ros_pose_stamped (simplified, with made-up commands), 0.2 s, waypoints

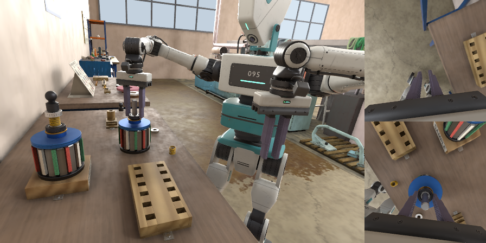R 448 -374 150, 0 0 -100, 27 -96 0, 49. L 476 154 157, 0 0 -100, 59 -80 0, 22. Base. Camera 1049 208 419, -81 -48 -33, -53 85 6
right_pose: {position: {x: 0.4479, y: -0.3737, z: 0.1504}, orientation: {x: -0.991, y: -0.136, z: 0.000, w: 0.000}}
right_gripper: {position: 0.0488}
left_pose: {position: {x: 0.4759, y: 0.1542, z: 0.1574}, orientation: {x: -0.950, y: -0.313, z: 0.000, w: 0.001}}
left_gripper: {position: 0.0217}
base: {forward: 0.0000, left: 0.0000, turn_left: 0.000}

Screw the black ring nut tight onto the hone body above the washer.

right_pose: {position: {x: 0.4481, y: -0.3743, z: 0.1501}, orientation: {x: -0.993, y: -0.116, z: 0.000, w: 0.000}}
right_gripper: {position: 0.0471}
left_pose: {position: {x: 0.4760, y: 0.1540, z: 0.1574}, orientation: {x: -0.950, y: -0.313, z: 0.000, w: 0.002}}
base: {forward: 0.0000, left: -0.0001, turn_left: 0.000}
